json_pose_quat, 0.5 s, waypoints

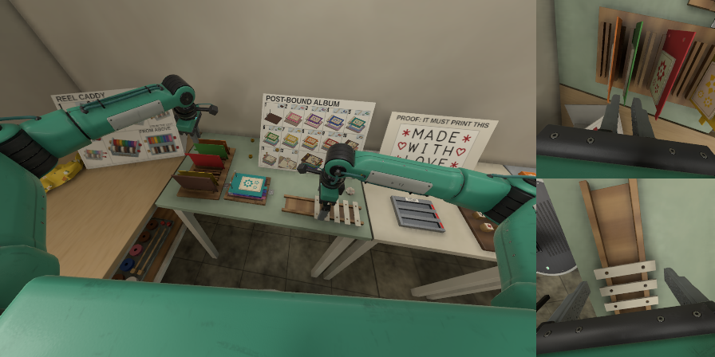R 482 -162 850, 1 0 -100, 99 -13 1, 110. L 698 327 944, 20 11 -97, -98 5 -20, 18. Camera 132 5 1391, 64 4 -77, 6 -100 0
{"right": {"position": [0.482, -0.162, 0.850], "rotation": [0.003, 0.751, 0.661, 0.004], "gripper": 0.110}, "left": {"position": [0.698, 0.327, 0.944], "rotation": [0.111, -0.690, 0.715, -0.029], "gripper": 0.018}}

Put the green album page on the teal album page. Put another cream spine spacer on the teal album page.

{"right": {"position": [0.483, -0.155, 0.824], "rotation": [0.006, 0.751, 0.661, 0.001]}, "left": {"position": [0.708, 0.328, 0.894], "rotation": [0.112, -0.690, 0.714, -0.030]}}
